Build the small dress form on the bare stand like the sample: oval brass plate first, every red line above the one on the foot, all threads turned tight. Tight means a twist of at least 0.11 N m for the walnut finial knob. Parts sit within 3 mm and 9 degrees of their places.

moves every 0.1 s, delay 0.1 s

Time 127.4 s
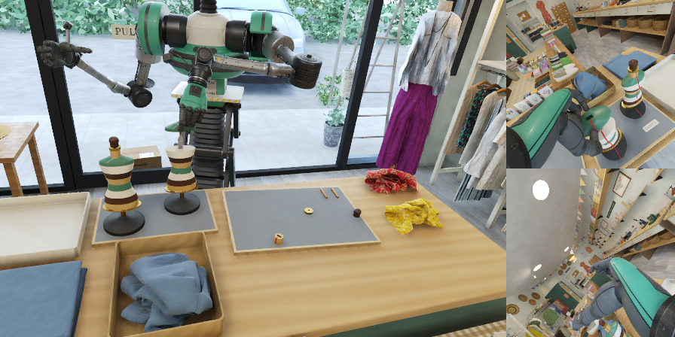C528 R370554520580484442440479423096t515488623i521606624m504606625r487607622l472604602e385618623 L454602494473596497488500599025t517481607i516427608m506455563r490457556l478458550e548562540

L500506500
L500503500
L500501500
hold
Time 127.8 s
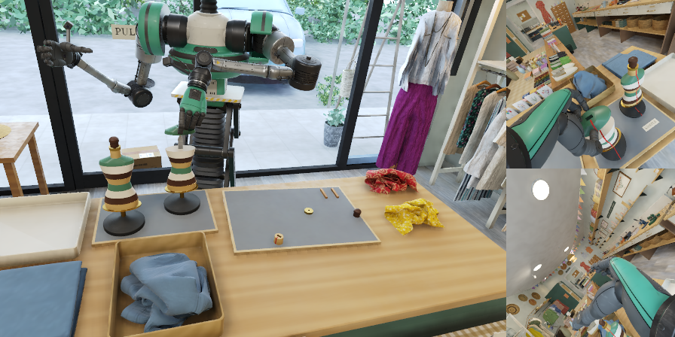C528 R370554520580484442440479423096t515488623i521606624m504606625r487607622l472604602e385618623 L454604494473596496488500599025t517481607i516427608m506455563r490457556l478458550e548563540

hold
L500506500
L500513500
L500517500
L500518500
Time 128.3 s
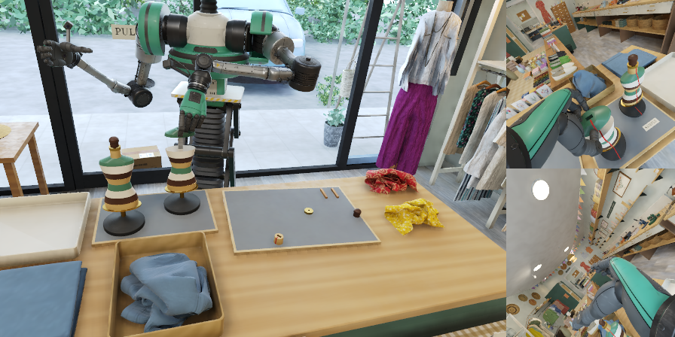C528 R370554520580484442440479423096t515488623i521606624m504606625r487607622l472604602e385618623 L454607494473596496488500599025t517481607i516427608m506455563r490457556l478458550e548565540

L500519500
L500519500
L500515500
L500510500
